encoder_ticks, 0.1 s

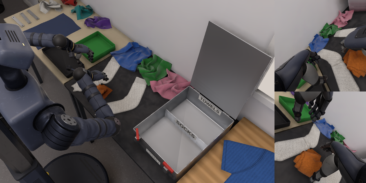R joints 39 -1 -73 98 5 -92 62, 435 134 899, 0 0 -100, 97 24 0, 96, tips 15 -11 123, 21 104 124, 4 104 125, -12 104 122, -28 103 103. L joints 35 70 -49 126 44 -62 45, 468 269 965, 0 0 -100, -98 19 0, 50, tips 15 -14 124, 21 -79 125, 4 -79 125, -12 -80 121, -28 -82 109. Torso joints 762. Base. Camera -26 -738 2062, 41 46 -79, 73 -68 -1
2495,2037,1223,3168,2105,1000,2751,96,15,-11,123,21,104,124,4,104,125,-12,104,122,-28,103,103,2445,2841,1493,3486,2550,1337,2561,50,15,-14,124,21,-79,125,4,-79,125,-12,-80,121,-28,-82,109,762,0,0,2048

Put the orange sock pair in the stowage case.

2492,2040,1221,3165,2103,1008,2752,96,15,-10,124,21,104,124,4,104,125,-12,105,122,-28,103,103,2446,2840,1493,3485,2550,1336,2562,50,15,-15,124,21,-80,125,4,-79,125,-12,-79,121,-28,-82,109,762,0,0,2048
